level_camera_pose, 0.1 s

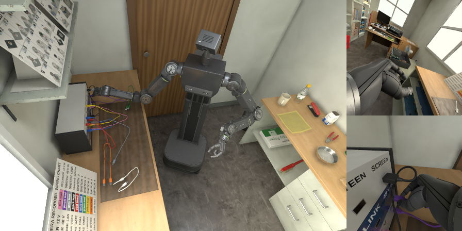R -551 1152 1156, -65 76 -10, -15 0 99, 1, tips 12 30 104, 13 49 105, 6 38 53, -8 35 48, -18 34 43. L 320 1080 624, -86 37 -34, -40 -11 91, 13, tips 13 -21 104, 13 -57 105, 5 -36 63, -8 -34 55, -18 -33 50. Base. Camera 1282, 6 76 65, 100 -8 0
R362788539435576490485500599001t500500500i500500500m500500500r500500500l500500500 L580770406414537466460489591013t500500500i500500500m500500500r500500500l500500500 B500500500

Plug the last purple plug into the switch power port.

R361788539435576490485500599000t501511497i502488496 Lm500499499l500500499
